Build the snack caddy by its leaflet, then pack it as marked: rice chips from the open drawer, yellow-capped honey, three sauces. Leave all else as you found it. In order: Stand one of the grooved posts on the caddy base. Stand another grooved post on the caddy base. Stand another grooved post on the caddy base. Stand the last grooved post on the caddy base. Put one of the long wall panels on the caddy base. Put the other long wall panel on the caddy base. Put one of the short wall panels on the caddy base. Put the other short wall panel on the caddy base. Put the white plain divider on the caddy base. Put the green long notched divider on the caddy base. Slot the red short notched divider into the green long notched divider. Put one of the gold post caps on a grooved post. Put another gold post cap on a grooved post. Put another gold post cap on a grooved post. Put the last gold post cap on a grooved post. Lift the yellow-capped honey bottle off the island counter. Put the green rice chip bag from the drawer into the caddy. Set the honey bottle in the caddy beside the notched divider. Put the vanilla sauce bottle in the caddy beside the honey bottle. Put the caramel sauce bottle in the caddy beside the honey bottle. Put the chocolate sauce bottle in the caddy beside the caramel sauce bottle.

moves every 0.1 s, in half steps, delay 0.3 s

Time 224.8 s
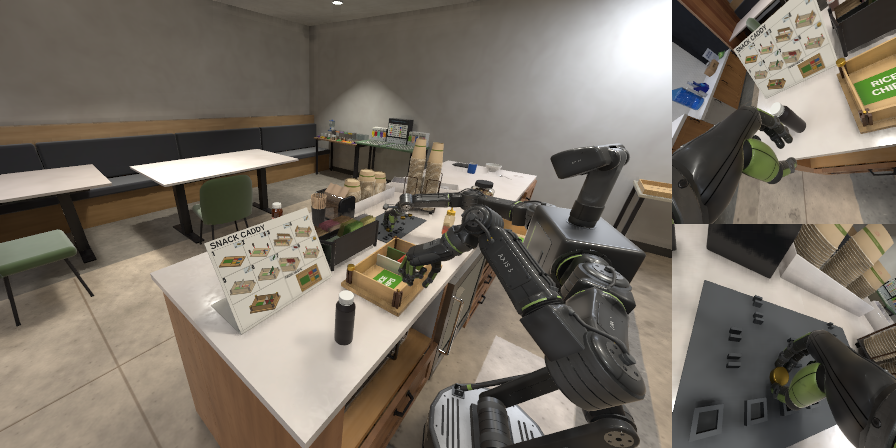C526 R577668598501600500466500594022t515527624i524563626m506564625r490540560l479539555e660608558 L557609400500600500594500465021t515471624i524436625m506435625r490460566l479460560e601591324

R502486499
R502462499r500501498
R501438498
R503416495l500501499
R503402489
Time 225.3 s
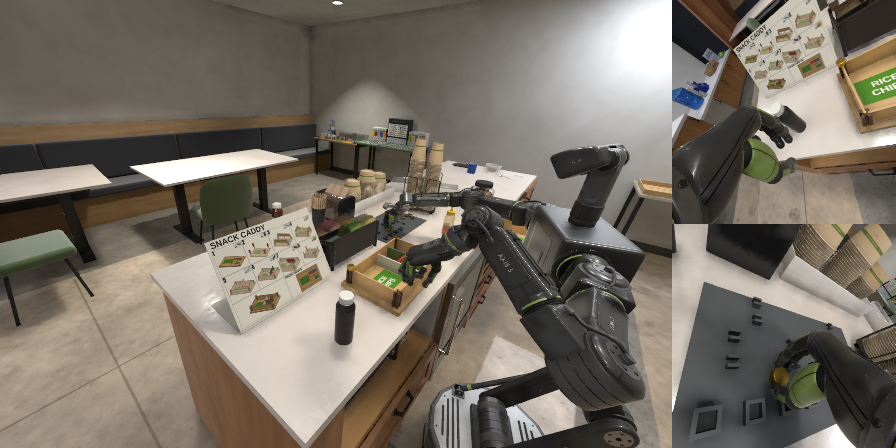C526 R577664598501600500466500594022t515527624i524563626m506564625r490541557l479540552e661606558 L557609400500600500594500465021t515471624i524436625m506435625r490460566l479460560e601591324

R499408463500494500500r499501499l500501499e506460505
R494428433500486500500
R491452409500482500500
R490470398498480499500
R489476395498480499500
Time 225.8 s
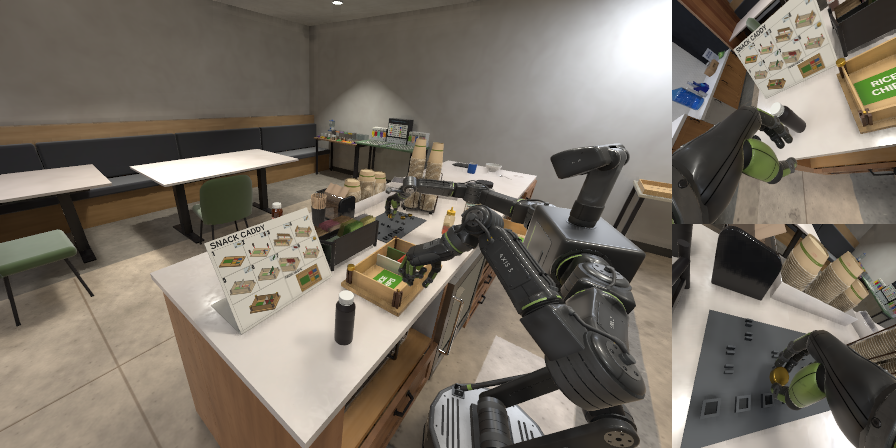C526 R576642590500600500461500592022t515527624i524563626m506564625r490542556l478541551e663598560 L557609400500600500594500465021t515471624i524436625m506435625r490460566l479460560e601591324

R488478393500480500500
R488482393500478500500e483490493
R490486392498478501500
R490490392498478501500
R488494393500478500500
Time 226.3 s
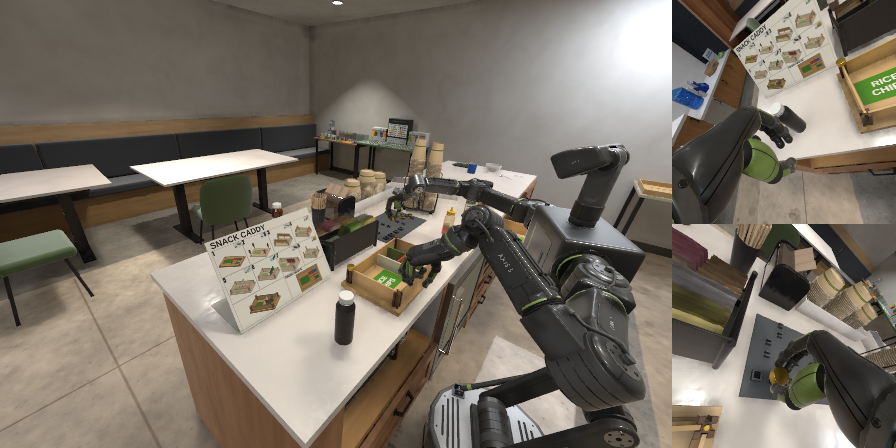C526 R572636562500600500444500583022t515527624i524563626m506564625r490542556l478541551e661596559 L557609400500600500594500465021t515471624i524436625m506435625r490460566l479460560e601591324

R488498391500478500500
R488498393499480498500e455494476
R488498393499480498500e455490474
R490498392498478501500
R490498392498478501500
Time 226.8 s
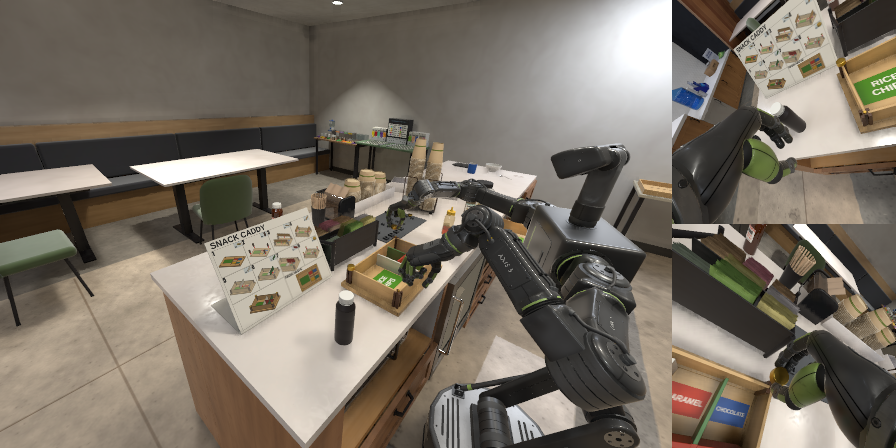C526 R569635532500600500429500570022t515527624i524563626m506564625r490542556l478541551e652595555 L557609400500600500594500465021t515471624i524436625m506435625r490460566l479460560e601591324

R491498394500480500500
R490498392500480500500
R488498393498478501500e448492453
R489498395498478501500
R491496394500478500500
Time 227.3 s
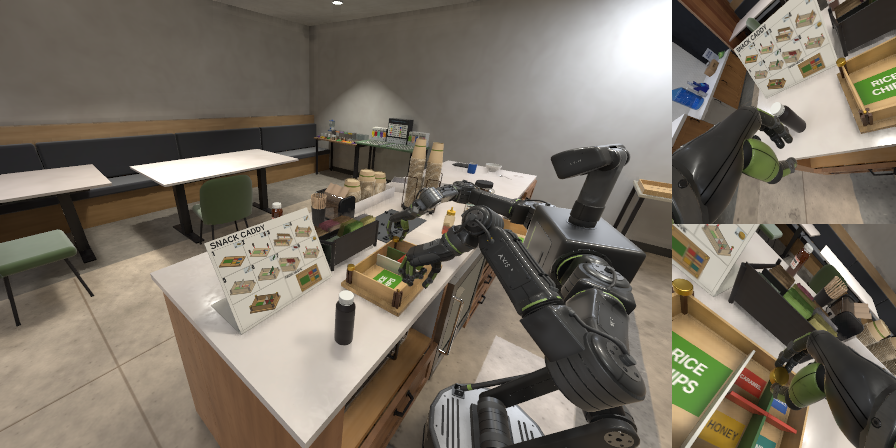C526 R565635499500600500415500553022t515527624i524563626m506564625r490542556l478541551e639595545 L557609400500600500594500465021t515471624i524436625m506435625r490460566l479460560e601591324

R491496394501478502500
R489498395499480502500
R489498395498480501500e457494436
R491498396500478500500t501520494i498488496m500491497r500501500l500501500
R492498398501478502500
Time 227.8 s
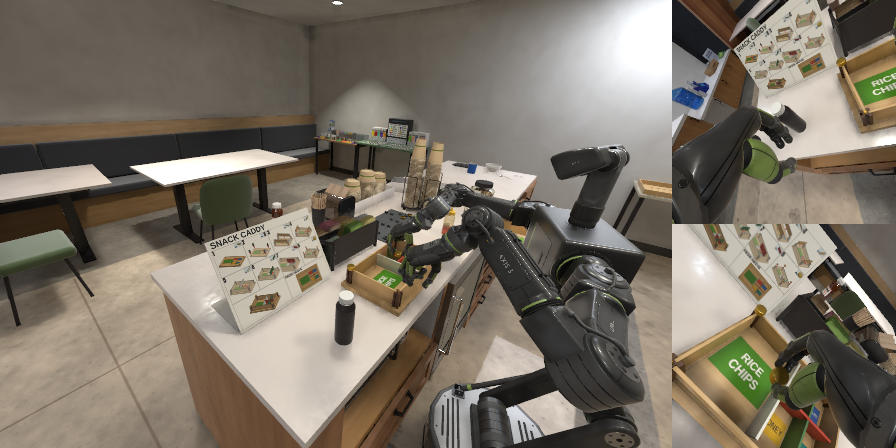C526 R562634472500600500407500536022t515527624i524563626m506564625r490542556l478541551e625594530 L557609399500600501594500465021t515471624i524436625m506435625r490460566l479460560e600591324

R491500402498480501500
R493502421498484501500
R496506445499490502500
R500510473499494502500
R502512493
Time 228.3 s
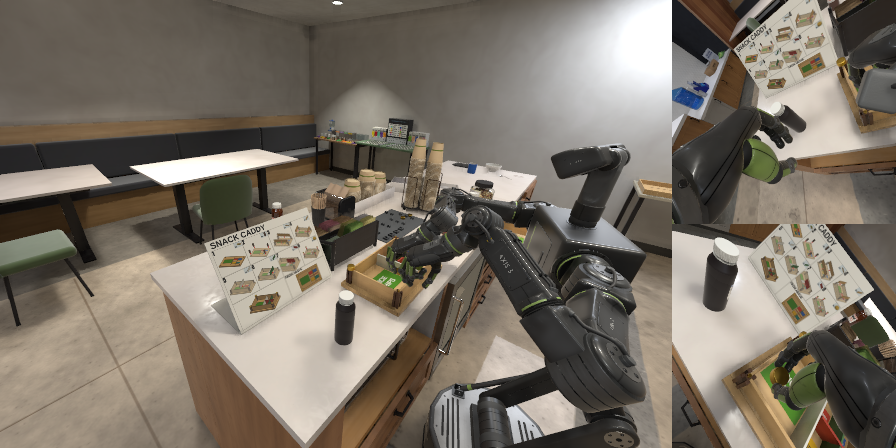C526 R559635444500600500402500517022t514527624i525563625m506565625r490543556l478542551e616594512 L557609399500600501594500465021t515471624i524436625m506435625r490460566l479460560e601591324

R503508503500500500500
R503500503
hold
hold
hold
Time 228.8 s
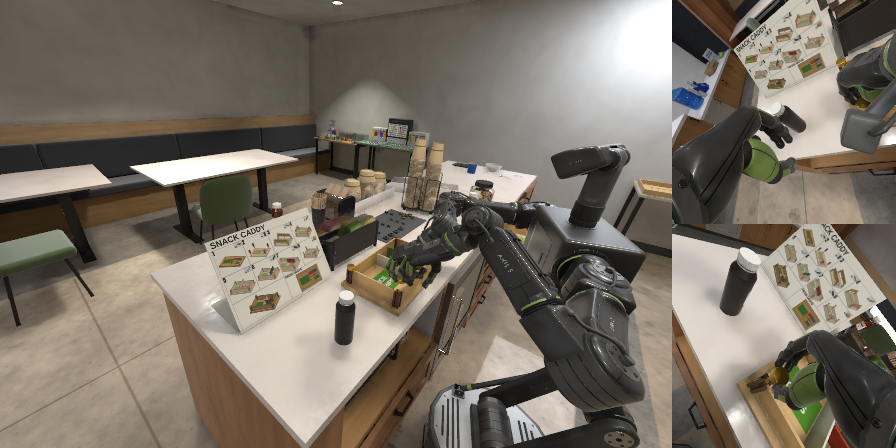C526 R558638442500600500401500516022t514527624i525563625m506565625r490543556l478542551e615595509 L557609400500600500594500465021t515471624i524436625m506435625r490460566l479460560e600591324

hold
R504498505
Rt504520494m500490496
hold
hold
R502504499
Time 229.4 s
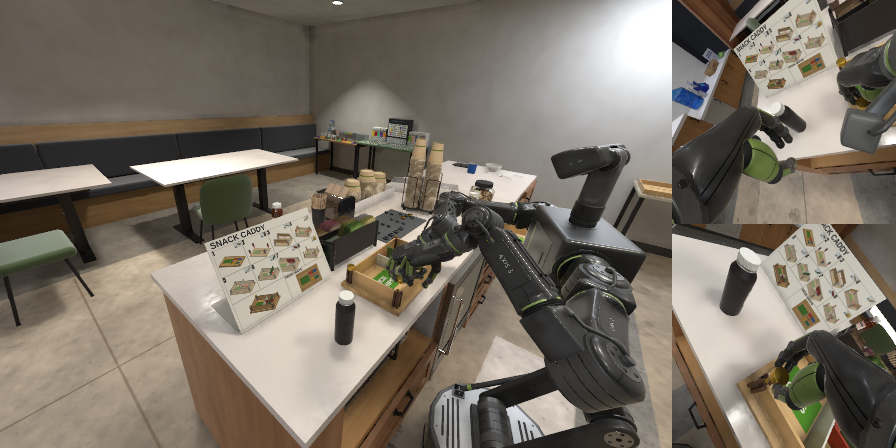C526 R559638442500600500401500516022t514527624i525563625m506565625r490543556l478542551e615595509 L557609399500600501594500465021t515471624i524436625m506435625r490460566l479460560e600591324

R502514499
R502522499e499506496
R502526501
R502524501
R502520501
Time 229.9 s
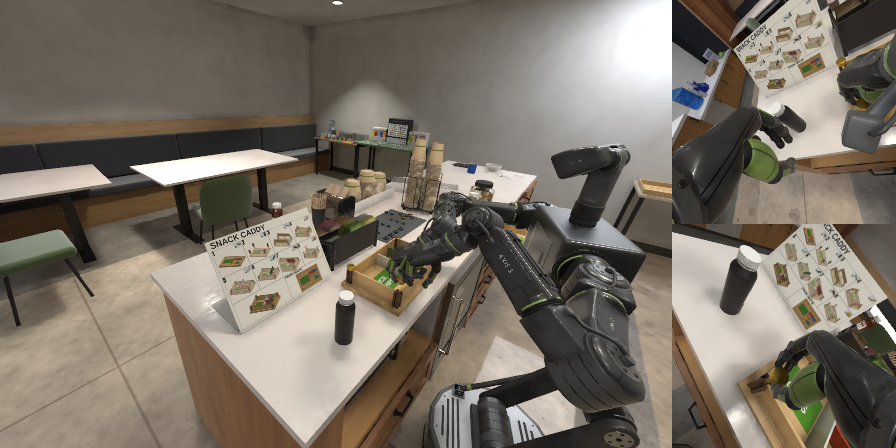C526 R558640442500600500401500516022t515527624i525563625m506564625r490543556l478542551e615597509 L557609399500600501594500465021t515471624i524436625m506435625r490460566l479460560e600591324

R502512501
R502508501
R502504501
R502504501
R502504501
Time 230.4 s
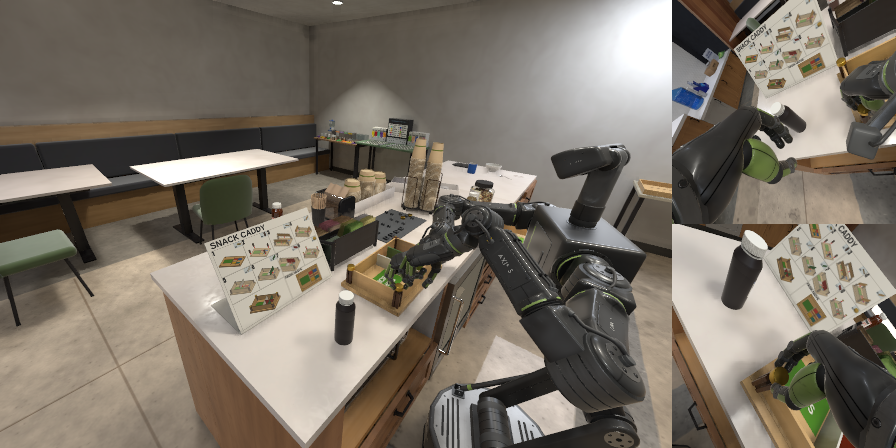C526 R558646442500600500401500516022t515527624i525563625m506564625r490543556l478542551e615599509 L557609399500600501594500465021t515471624i524436625m506435625r490460566l479460560e600591324

R502502501
hold
hold
R502502501
R502504501
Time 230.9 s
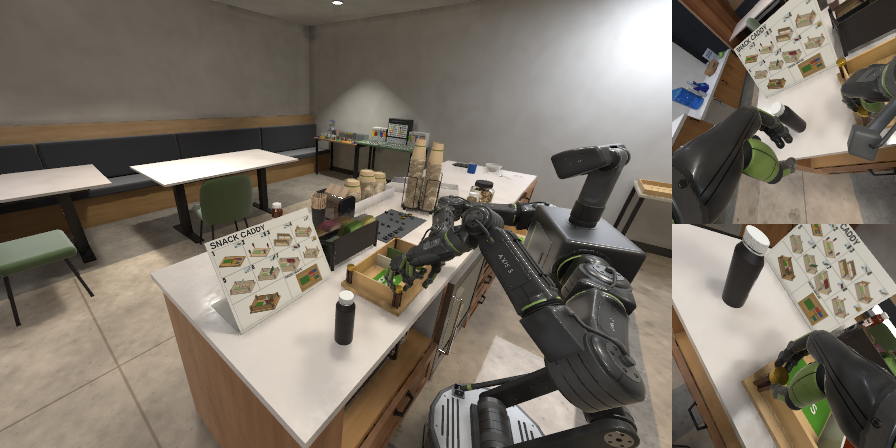C526 R558647442500600500401500516022t515527624i525563625m506564625r490543556l478542551e615600509 L557609399500600501594500465021t515471624i524436625m506435625r490460566l479460560e600591324

R502506501
R504506501
hold
R502502501499500498500
R502502501
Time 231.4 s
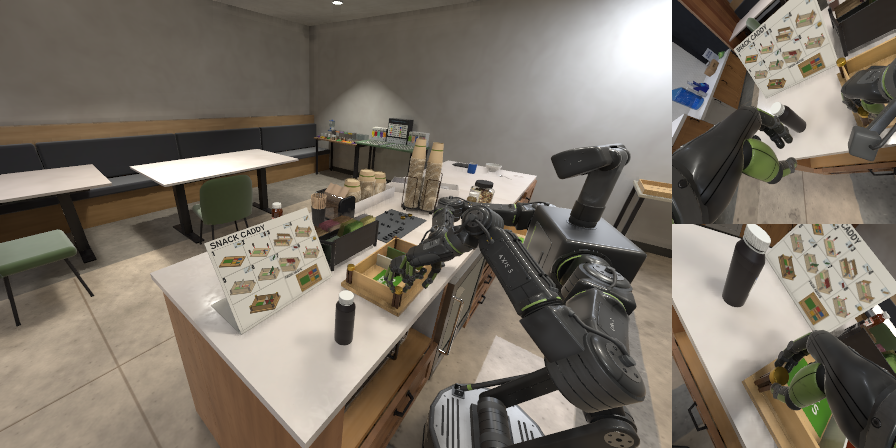C526 R558648442499600499401500516022t515527624i525563625m506564625r490543556l478542551e615601509 L557609399500600501594500465021t515471624i524436625m506435625r490460566l479460560e600591324

hold
Rt501516496i498491497m500493498
Rt500505499i499497499m500498499
Rt500499500i500501500m500501500
R502500501t500497500i500503500m500503500
Rt500496500i500505500m500505500
